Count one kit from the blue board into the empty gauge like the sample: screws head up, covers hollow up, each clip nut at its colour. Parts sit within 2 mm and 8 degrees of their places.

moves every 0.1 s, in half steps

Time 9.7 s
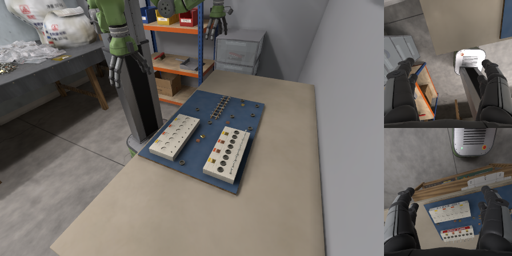C541 R438576419500600500564500577126t518426647i518574647m482574647r482426647e400537481 L535570543500600500436500423126t518574647i518426647m482426647r482574647e464535556

R499500502 L499500502
hold
Re502514496 Le500498500
L497498501
L499500502
L500498500
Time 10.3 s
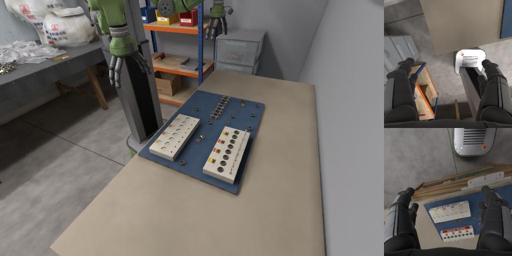C541 R438576419500600500564500577126t518426647i518574647m482574647r482426647e400539481 L535571543500600500436500423126t518574647i518426647m482426647r482574647e464535556

hold
hold
hold
R502500496 L502500501500502500500
R516500477e514490478 L517500489500512500500
R533498454 L538498474500524500500
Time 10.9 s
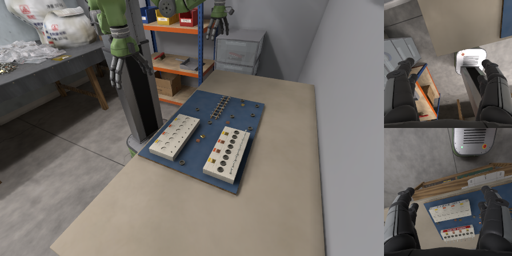C541 R439576417500600500564500577126t518426647i518574647m482574647r482426647e401538479 L537571542500600500433500426126t518574647i518426647m482426647r482574647e466535556

R544498435 L555498458500536500500
R548500428 L563502447500544500500
R542498436 L560500432499548497500
R531498453 L551498423499550497500
R515498476 L532496424498546499500
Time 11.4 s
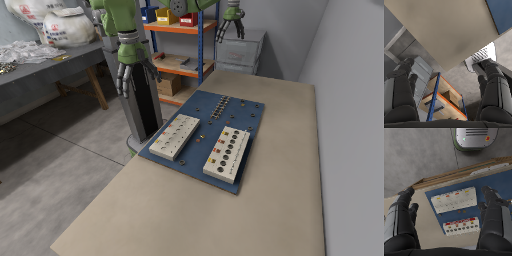C541 R451576400499600501564500577126t518426647i518574647m482574647r482426647e411536463 L553571524500600501407500462126t518574647i518426647m482426647r482574647e483533550

L517496432498540499500
L507496447499530497500
L504498462499522497500
L502498479498512499500
hold
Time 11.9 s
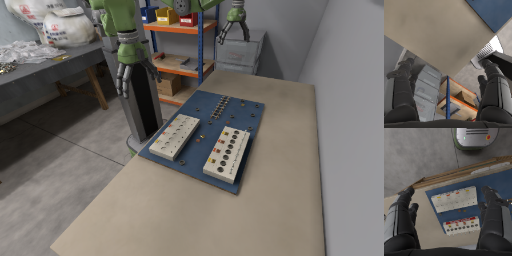C541 R451576400500600500564500577126t518426647i518574647m482574647r482426647e412536462 L555570513500600501402500483126t518574647i518426647m482426647r482574647e489532544

L500500500
hold
hold
hold
R496498503 L496496503
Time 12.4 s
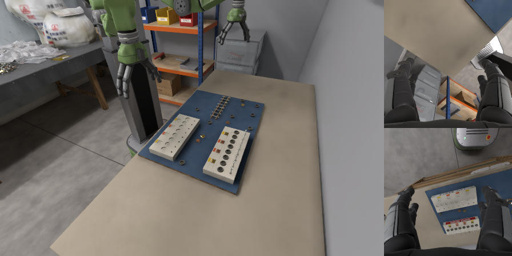C541 R451576400500600500564500577126t518426647i518574647m482574647r482426647e412536462 L555571513500600500402500482126t518574647i518426647m482426647r482574647e489532544

R496498503 L495496504
R496498503
hold
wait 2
B501498501
B504490505
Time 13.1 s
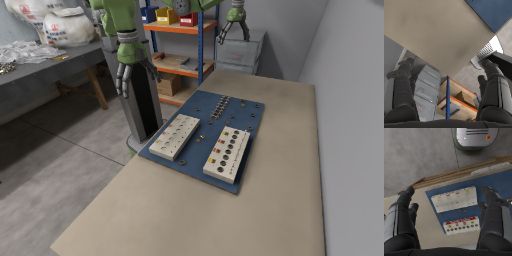C541 R451576400500600500564500577126t518426647i518574647m482574647r482426647e411536462 L555570513500600500402500482126t518574647i518426647m482426647r482574647e489532544

B509480510
B514469515
B518460519
B521452523
B524447526
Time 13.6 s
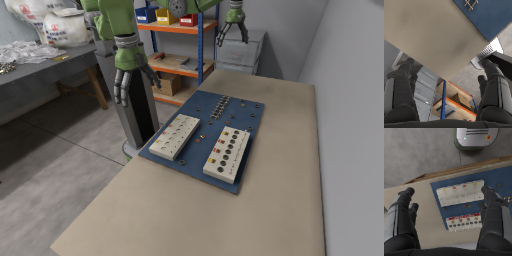C541 R454576384500600500559500581126t518426647i518574647m482574647r482426647e411536443 L551570503500600500403500476126t518574647i518426647m482426647r482574647e483532530

B526443528
B528441529
B527442529
B526444528
B524448526
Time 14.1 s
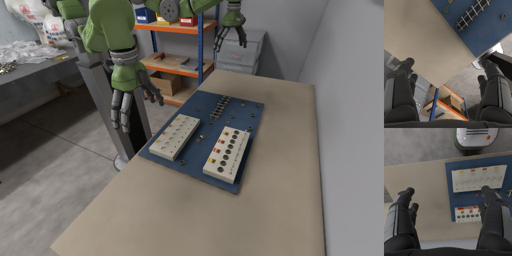C541 R461576355500600500550500587126t518426647i518574647m482574647r482426647e412536410 L545570484500600501406500466126t518574647i518426647m482426647r482574647e474532504

B522453523
B518461519
B513469515
B509480510
B504490505
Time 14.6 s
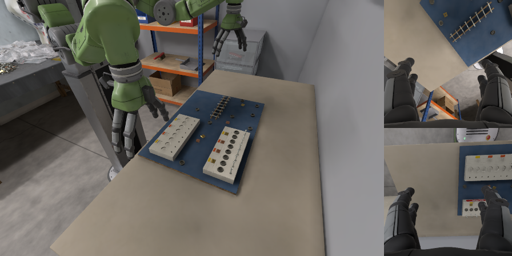C541 R467576337500600501545500590126t518426647i518574647m482574647r482426647e414536389 L543570471500600501408501460126t518574647i518426647m482426647r482574647e470532487

L500500509
hold
hold
hold
hold
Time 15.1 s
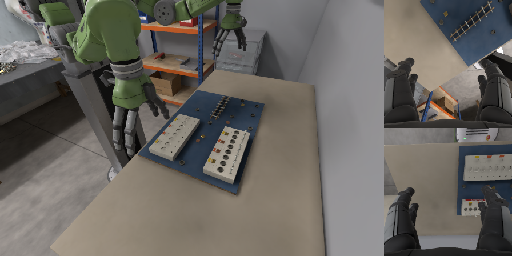C541 R467575338500600500544500590126t518426647i518574647m482574647r482426647e415536389 L542570473500600500408500460126t518574647i518426647m482426647r482574647e471532487

hold
hold
hold
hold
hold
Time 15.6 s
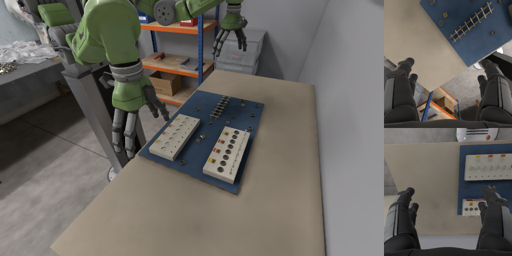C541 R467576337500600500544500590126t518426647i518574647m482574647r482426647e415536389 L543570471500600501408500460126t518574647i518426647m482426647r482574647e470532487

hold
hold
hold
hold
hold
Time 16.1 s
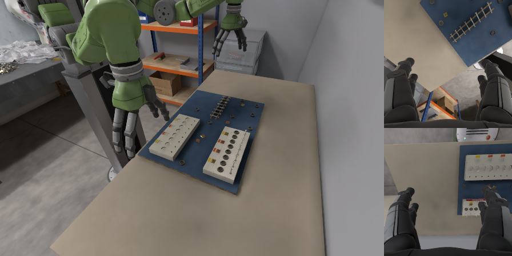C541 R468576337500600500544500590126t518426647i518574647m482574647r482426647e415536389 L543570472500600501408500460126t518574647i518426647m482426647r482574647e471532487

hold
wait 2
R495480497 L496502478502506501500t500499500i500501500m500501500r500499500
R489462490499500497500e497472496 L494504450502514501500t500493500i500507500m500507500r500493500
R474458471498500495500e491466495 L493506425504524500500t500488500i500512500m500512500r500488500
R456464450496500494500e487470491 L490508405508534502500t500489500i500512500m500512500r500488500
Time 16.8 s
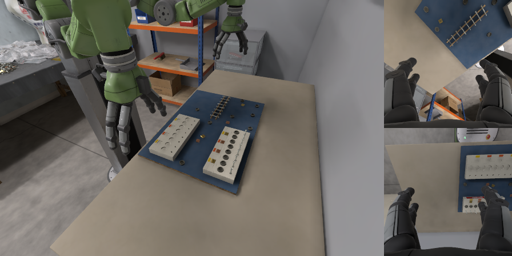C541 R466571335501600500544500590126t518426647i518574647m482574647r482426647e414531388 L542571465500600502406500466124t518570647i518430647m482430647r482570647e472531483

R439472431496500491500e487486482 L486510387510544503500t500491500i500511500m500511500r500489500
R429482419494500490500e485494477 L486510374509550500500t500494500i500511500m500511500r500489500
R426488413494500490500e487504469 L486512369509550500500t500495500i500511500m500511500r500489500e511496465
R426492413494500490500 L488510370509550500500t500495500i500511500m500511500r500489500
R432494423493500492500 L489512380509546500500t500493500i500511498m500511498r500489498
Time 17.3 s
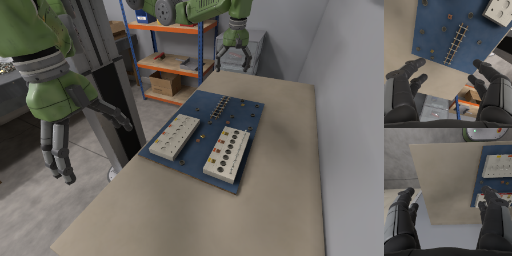C541 R448565312511599495544499590126t518426647i518574647m482574647r482426647e410530381 L539575429502599513401500513091t518556647i518449647m482449647r482551647e477528467

R443496435495500493500 L490514396505540498500t500492499i500511493m500511493r500489493
R458504454496500495500 L490522427504530497500t500492500i500512489m500512489r500488489
R470510471 L493524456501520498500t500491498i500513486m500513486r500487486
R484506487496502498500 L497516483498510499500t500491495i500511490m500511490r500489490
R494500499 L499504497498504499500t500491491i500511494m500511494r500490494
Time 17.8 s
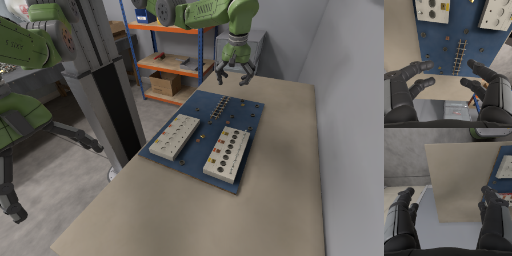C541 R438567300516598493544500590126t518426647i518574647m482574647r482426647e407531375 L537580411506598517407499537058t518543645i518469633m482469633r482531633e480527455

Lt500491488i500509498m500509498r500491498
Lt500489489i500506499m500506499r500494499
Lt500490493i500505500m500505500r500495500
Lt500492497i500505500m500505500r500495500
R501498503 L501500503t500492499
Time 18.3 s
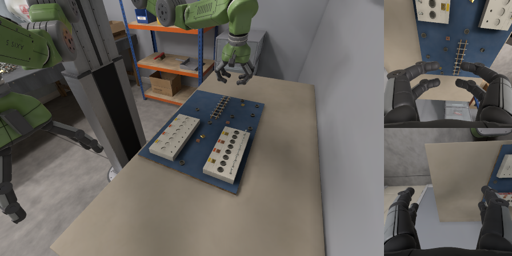C541 R437567300516598492544500590126t518426647i518574647m482574647r482426647e407532375 L537580411506598516407500538033t518528631i518478631m482478631r482522631e479527455

Lt500493500
hold
Lt500496500
Lt500500499i500503499m500503499r500497499
Lt500498498i500505498m500505498r500494498
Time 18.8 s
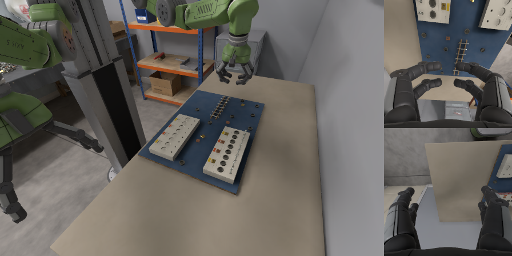C541 R438567300516598492544500590126t518426647i518574647m482574647r482426647e407532375 L538580411506598516407500537022t518520631i518481631m482481631r482519631e480527455

R499502502 L499502502t500499500i500499500m500499500r500501500
R499510502 L499510502t500499500r500502500
R501522503e502524496 L501522503i500497501m500497501r500503501e501522498
R501534503e502540496 L501534503e501538498
R498544504e502548496 L498546504e500548500
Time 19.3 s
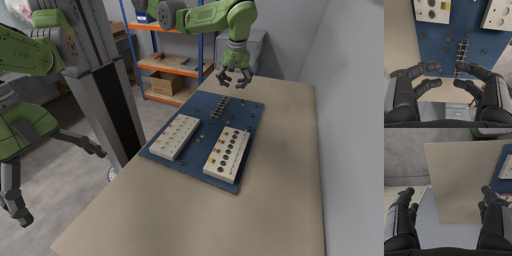C541 R438572300516598492544500590126t518426647i518574647m482574647r482426647e407536375 L538585411506598516407500537022t518519630i518481631m482481631r482519630e480532455

R499548502e501550498 L499550502e500548500
R498552504e501550498 L498554504e500550500
R498548504e501548498 L498550504e500548500
R498544504e501546498 L498544504e501544498
R499540502e502544496 L499540502e503542499
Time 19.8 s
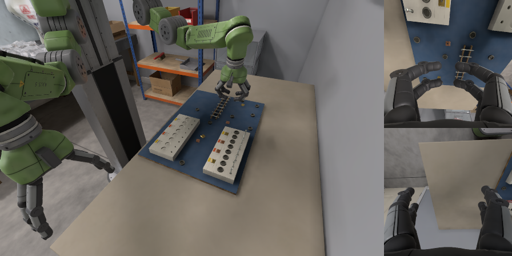C541 R438586300516598492544500590126t518426647i518574647m482574647r482426647e407550375 L538599411506598516407500538022t518519630i518481631m482481631r482519631e479545456

R501542503e502544496 L501542503e503544499
R501546503e501544498 L501546503e501546498
R498542504e501544498 L499542502e501544498
R498538504e501542498 L499540502e500542500
R499538502e502542496 L498540504e500542500
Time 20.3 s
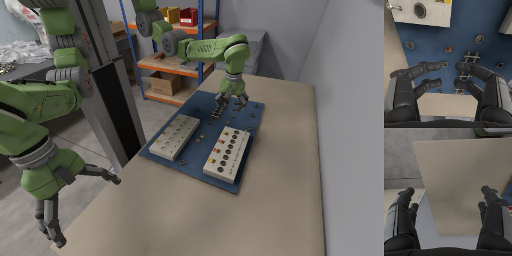C541 R438598300516598492544500590126t518426647i518574647m482574647r482426647e407562375 L538611411506598516407500538022t518519630i518481631m482481631r482519631e480557455

R499540502e502542496 L498540504e500542500
R498540504e501542498 L499540502e501542498
R498534504e502538496 L499534502e501540498
R499524502e503532495 L499524502e501532498
R499510502 L498512504
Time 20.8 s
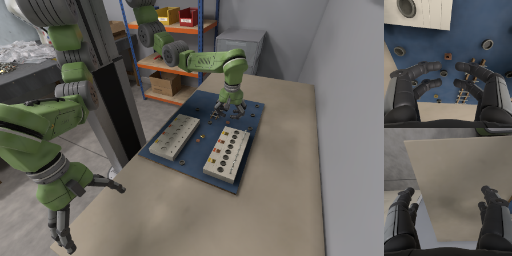C541 R438608300516598492544500590126t518426647i518574647m482574647r482426647e407572375 L538621411506598516407500537022t518519630i518481631m482481631r482519631e480568455

L498502504
hold
hold
hold
L502514501498502499500
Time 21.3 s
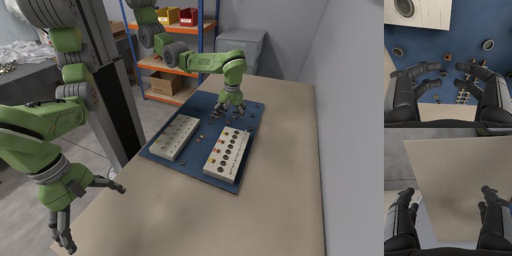C541 R438608300516598492544500590126t518426647i518574647m482574647r482426647e407573375 L538621411506598516407500537022t518519630i518481631m482481631r482519631e480568455

L503528499
L499530502500502500500
L499522502
L498512504
hold
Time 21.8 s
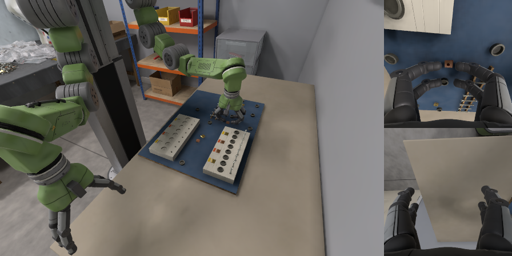C541 R438608300516598492544500590126t518426647i518574647m482574647r482426647e407573375 L538628410507598516408500539022t518519630i518481631m482481631r482519631e479570456

hold
L499500502
Lt500496500i500503500m500503500r500497500
Lt500494500i500505500m500505500r500495500
Lr500495500
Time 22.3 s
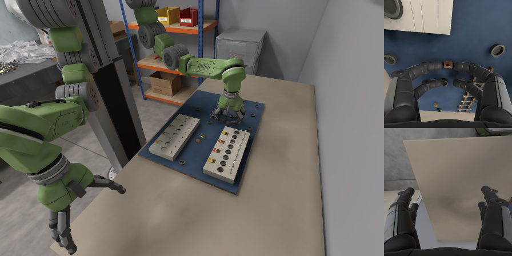C541 R438608300516598492544500590126t518426647i518574647m482574647r482426647e407573375 L538628410507598516408500539017t518516630i518483631m482483631r482517631e479571456

Lt500496500i500505500m500505500r500495500
Li500505500m500505500r500495500
Lt500502500i500501500m500501500r500499500
Lt500500499i500504498m500503498r500497498
Lt500499498i500504497m500503497r500497497
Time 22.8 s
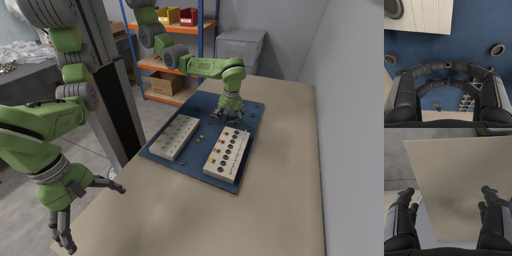C541 R438608300516598492544500590126t518426647i518574647m482574647r482426647e407573375 L538628410507599516408500539012t518514630i518487631m482488630r482512630e479570456

L499496502t500496498i500505497m500505497r500495497
L497482501500506500500m500503499
L491468500500516500500m500502500r500498500
L477462497500530500500
L459462492500542500500
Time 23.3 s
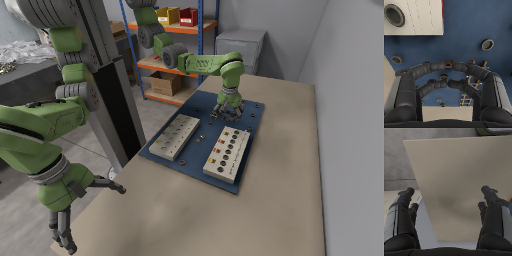C541 R438608300516598492544500590126t518426647i518574647m482574647r482426647e407573375 L536622410509599515413500550010t518514630i518488630m482492628r482507628e477570456

L441470488500552500500t500496498r500499500
L429480484500558500500
L424490481500560500500i500506499m500502500r500498500
L422496481500560500500
L422498481502560501500
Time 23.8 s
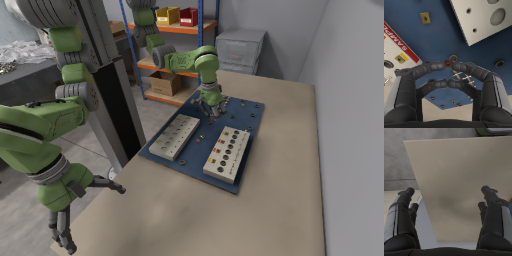C541 R438608300516598492544500590126t518426647i518574647m482574647r482426647e407573375 L518618404516598508451501587010t518513630i518488631m482493629r482507629e464572462

L421498480502558501500
L421500480500558500500
L418500481499560502500
L418498481499560502500
L418498481500560500500t500497499m500500499r500500499
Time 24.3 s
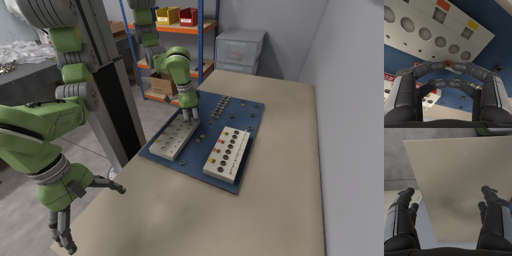C541 R438608300516598492544500590126t518426647i518574647m482574647r482426647e407573375 L496617398518598499505501600010t518513630i518488632m482493629r482507629e454574467

L424502481502554501500
L434504484501546503500
L450510488499536502500i500504497m500500501r500500501
L463514493500524500500m500499501r500501501
L480510499500512500500
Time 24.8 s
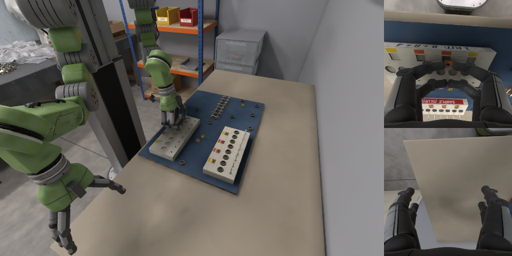C541 R438608300516598492544500590126t518426647i518574647m482574647r482426647e407573375 L480619393516598493543500590010t518514631i518488631m482492629r482507629e449576470

L493502501
hold
Le500488504
hold
hold
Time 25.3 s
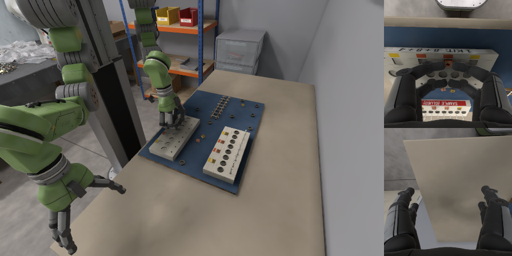C541 R438608300516598492544500590126t518426647i518574647m482574647r482426647e407573375 L479620393516598492544500590010t518514631i518488631m482492629r482508629e449575471

L499502502496500495500
L500504500494500490500
L500504500495500488500
L500502500494500490500
L499502502496502494500
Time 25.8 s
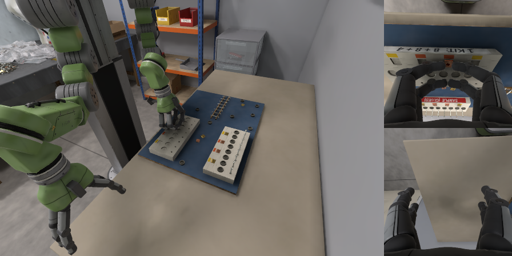C541 R438608300516598492544500590126t518426647i518574647m482574647r482426647e407573375 L480621393523597488544500590010t518514631i518488631m482492629r482508629e448577473

L499502502
L501502503500500500500
L503500504
L503500504
L504498500
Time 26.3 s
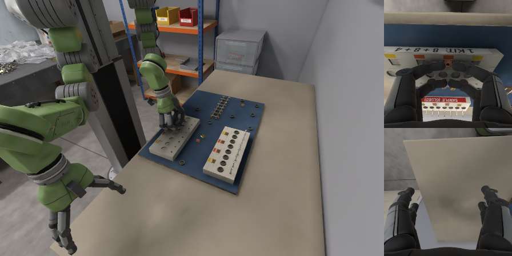C541 R438608300516598492544500590126t518426647i518574647m482574647r482426647e407573375 L480621393524596488545500589010t518513631i518487631m482492629r482508629e447578474

hold
L502500501
L499502502
L496502503
hold
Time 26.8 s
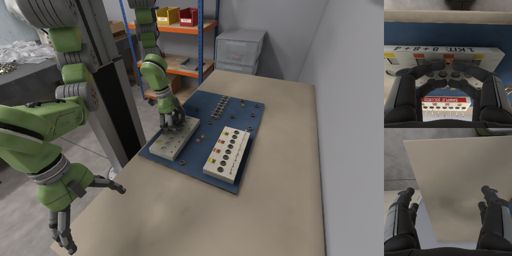C541 R438608300516598492544500590126t518426647i518574647m482574647r482426647e407573375 L480621392524596488545500589010t518513631i518488631m482492629r482508629e448578473

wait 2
Lt500499499i500502499
Lt500500501i500501500
Lt500501500i500499500m500499500r500501500
L501500503t500502500i500498500m500498500r500502500
Lt500503500i500497500m500497500r500503500
Lt500504500i500496500m500496500r500504500
L499500502t500505500i500494500m500496500r500504500
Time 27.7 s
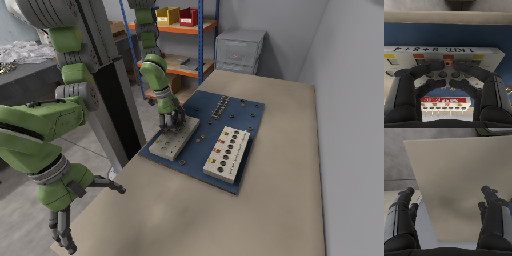C541 R438608300516598492544500590126t518426647i518574647m482574647r482426647e407573375 L480622393524596488545500589014t518516630i518486631m482489629r482510629e448578473

Lt500505500
Lt500505501i500495501
hold
L504494502500496500500
L511482501500492500500t500501501
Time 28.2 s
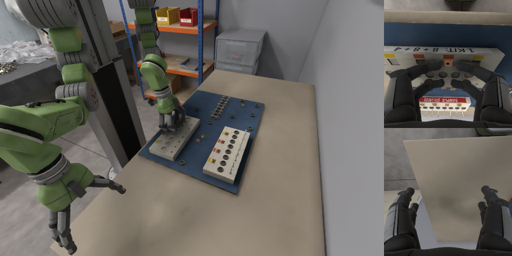C541 R438608300516598492544500590126t518426647i518574647m482574647r482426647e407573375 L480622393524596488544500590024t518521630i518481631m482486629r482513629e448578473

L524478497499482502500t500498500i500501500m500498500r500502500
L542484492501470503500t500496500i500503500m500497501r500503501
L557492489502458505500
L567494487502450505500r500502501
Re500502500 L574498486500446504500e538474448
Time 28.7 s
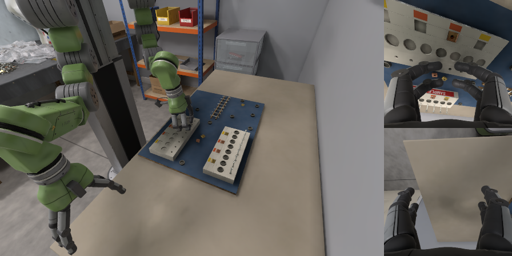C541 R438608300516598492544500590126t518426647i518574647m482574647r482426647e407573375 L493618390522597497514500599019t518518631i518482631m482484630r482516630e453574463

L574502486499446506500t500499500
L566506489499448506500
L556510491498454504500
L544516493499464502500
L527522496497476501500
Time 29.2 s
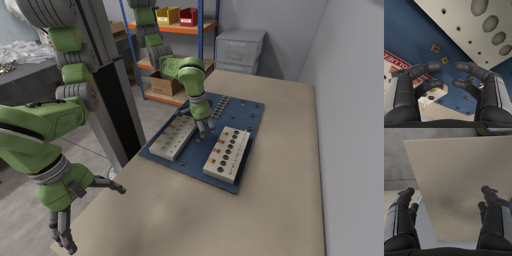C541 R438608300516598492544500590126t518426647i518574647m482574647r482426647e407573375 L510621387517598506470499595018t518517631i518483631m482484630r482516630e464569451

L513520500497486501500
hold
hold
L499498502
hold
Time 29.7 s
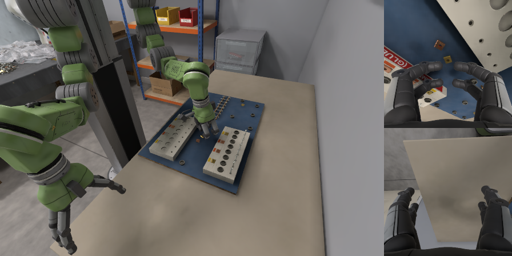C541 R438608300516598492544500590126t518426647i518574647m482574647r482426647e407573375 L512624387516598506464500593018t518517631i518483631m482484630r482516630e465570451

L499504502
L499512502
L499516502
L499516502
L499512502
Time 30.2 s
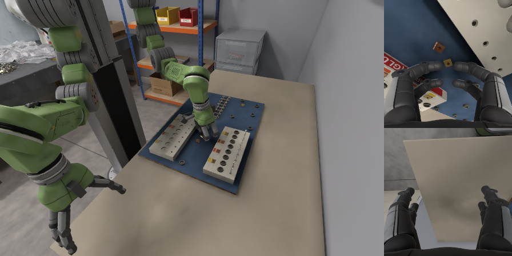C541 R438608300516598492544500590126t518426647i518574647m482574647r482426647e407573375 L512627386516598506464500593018t518517631i518483631m482484630r482516630e465571451

hold
hold
hold
Lt500495499i500506499m500504500r500495500
L499498502
Lt500495500m500505501
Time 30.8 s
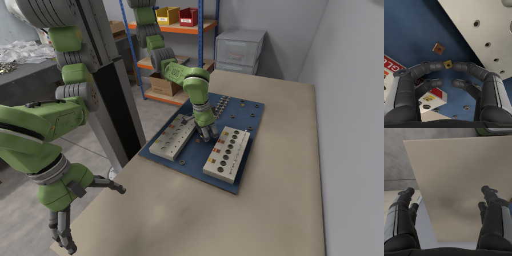C541 R438608300516598492544500590126t518426647i518574647m482574647r482426647e407573375 L512628386516598506464500593011t518513630i518486630m482486630r482513630e465572451

Lt500497500i500504500m500505500r500496500
Lt500501499i500502499m500501499r500499499
Lt500499498i500505497m500503497r500497498
L499494502500502500500r500497498
L499482502500508500500t500497499i500505498m500504498r500496498
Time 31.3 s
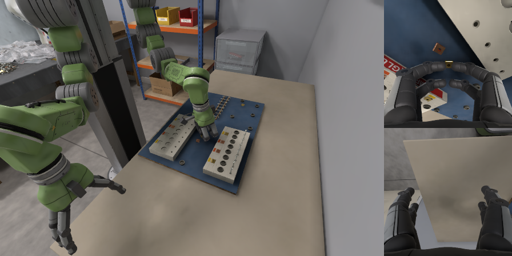C541 R438608300516598492544500590126t518426647i518574647m482574647r482426647e407573375 L512627386516598506465500594008t518513630i518489630m482490628r482509629e465571451

L496472498500520500500r500497499
L493470496500532500500t500496499m500502500
L486472493500544500500i500505498r500498500
L476472490500552500500t500495498m500501500
L469474486500556500500i500506498
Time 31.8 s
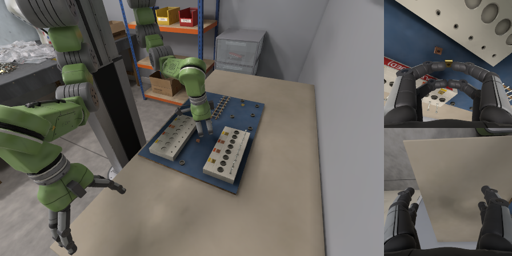C541 R438608300516598492544500590126t518426647i518574647m482574647r482426647e407573375 L509621384517598501492500600008t518513631i518489630m482492628r482507628e463570452

L465480485500556500500
L463486485500556500500
L461488484500558500500
L458492485500558500500
L456492484500558500500
